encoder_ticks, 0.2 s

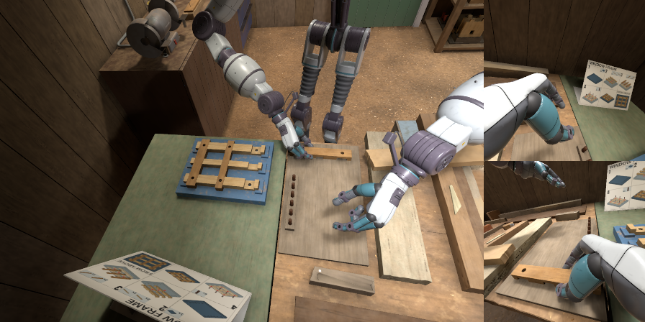R joints 52 34 -90 98 21 -19 84, 482 136 34, -26 63 -73, 93 38 0, 19, tips 22 31 153, 23 86 155, 9 54 93. L joints 56 61 -65 88 62 -17 72, 783 348 222, 28 -68 -68, -92 -39 2, 28, tips 22 -24 153, 22 -92 155, 9 -55 93. Torso joints 551. Camera 1134 376 892, -44 -42 -79, -55 82 -13
2640,2430,1022,3168,2292,1836,3000,19,22,31,153,23,86,155,9,54,93,2688,2744,1303,3048,2749,1849,2862,28,22,-24,153,22,-92,155,9,-55,93,551

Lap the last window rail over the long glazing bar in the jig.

2639,2430,1022,3168,2291,1835,3000,3,22,45,150,25,69,151,9,54,89,2688,2744,1304,3048,2748,1849,2864,28,22,-24,153,22,-92,155,9,-55,93,551
